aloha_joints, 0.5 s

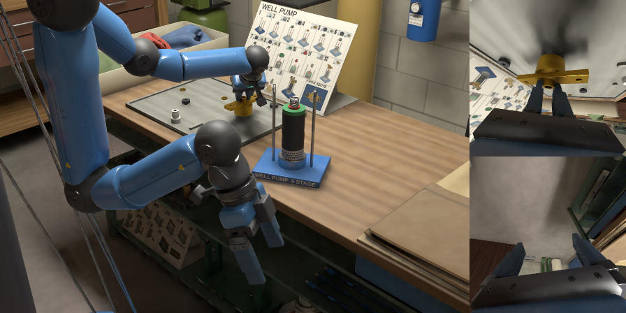R joints 54 -7 133 2 -105 -5, 294 -494 155, 24 -27 -93, 75 66 0, 94. L joints -7 37 51 -42 -83 86, 674 293 83, 16 65 -75, -97 25 1, 22. Torso joints 707. Base. Camera -105 -1170 794, 40 78 -49, 89 -46 -2
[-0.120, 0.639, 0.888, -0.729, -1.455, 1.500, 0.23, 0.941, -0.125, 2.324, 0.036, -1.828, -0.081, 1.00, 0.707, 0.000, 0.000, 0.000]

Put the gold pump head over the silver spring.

[-0.234, 0.539, 1.327, -0.699, -1.638, 1.210, 0.13, 0.942, -0.126, 2.323, 0.037, -1.827, -0.081, 1.00, 0.708, 0.000, 0.000, 0.000]
